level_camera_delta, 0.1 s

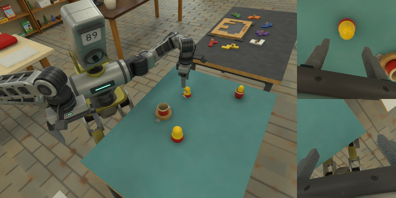R -274 474 368, 0 100 0, -88 0 -47, 110. L 133 632 779, 0 100 -1, -37 0 -93, 62. Base. Camera 730, -7 69 72, 99 10 0

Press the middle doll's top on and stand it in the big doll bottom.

L508521498500500500500 B500500500
